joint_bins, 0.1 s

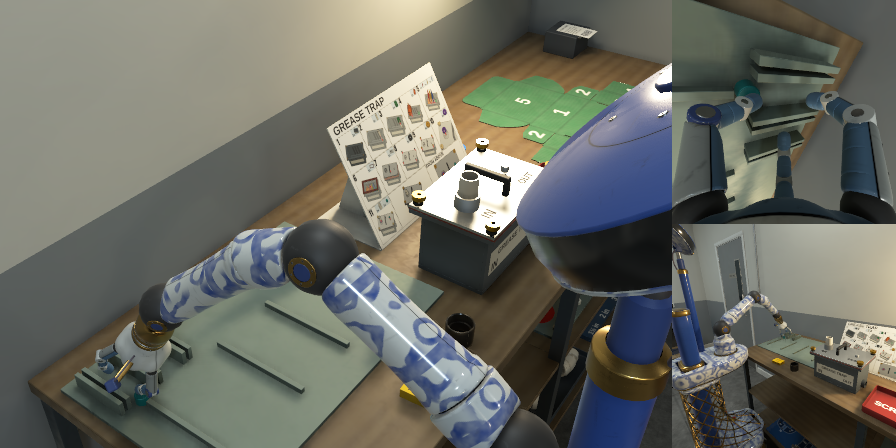R joints -1 52 10 80 -31 21 47, 734 75 58, 51 1 -86, 83 -26 49, 58, tips 0 -36 146, 32 18 147, -32 19 147. Torso joints 578. Base. Camera -135 596 1057, 50 -64 -59, -79 -61 -1

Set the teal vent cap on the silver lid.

128 128 128 128 128 128 128 116 128 128 128 128 128 128 128 128 128 128 128 128 128
